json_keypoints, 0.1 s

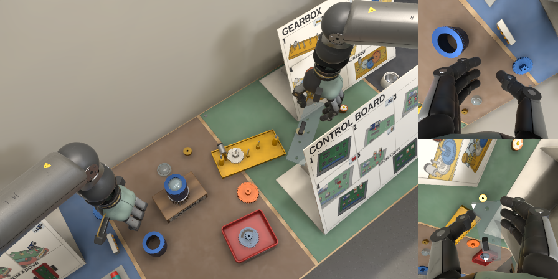R 598 -193 138, -3 -3 -100, -62 -78 4, 42, tips 0 -31 145, 23 29 146, 0 29 146, -23 29 146. L 454 353 90, -1 0 -100, 49 87 -1, 27, tips 0 23 145, 23 -21 147, 0 -22 147, -23 -21 147. Base. Camera 157 172 961, 45 -7 -89, -25 -97 -5
{"right": {"points": [600.9, -190.0, 257.5, 617.0, -168.9, 136.4, 578.4, -217.8, 138.8], "thumb": [0.0, -31.2, 144.9], "index": [23.0, 28.8, 146.1], "middle": [0.0, 29.0, 146.5], "ring": [-23.0, 29.3, 146.4]}, "left": {"points": [454.9, 353.4, 210.1, 465.7, 373.4, 89.9, 442.4, 332.3, 90.3], "thumb": [0.0, 23.2, 144.8], "index": [23.0, -21.2, 146.9], "middle": [0.0, -21.7, 146.9], "ring": [-23.0, -20.9, 146.7]}, "base": [0.0, 0.0, 0.000]}

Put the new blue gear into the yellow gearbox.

{"right": {"points": [601.2, -190.5, 257.8, 612.6, -175.0, 137.0, 583.1, -212.4, 138.8], "thumb": [0.0, -10.6, 139.4], "index": [23.0, 18.0, 144.2], "middle": [0.0, 17.1, 144.2], "ring": [-23.0, 17.4, 144.3]}, "left": {"points": [483.1, 390.1, 201.0, 494.3, 410.9, 81.0, 471.0, 369.7, 81.0], "thumb": [0.0, 22.5, 144.8], "index": [23.0, -21.3, 146.8], "middle": [0.0, -22.1, 147.0], "ring": [-23.0, -21.2, 146.8]}, "base": [0.1, 0.1, 0.000]}
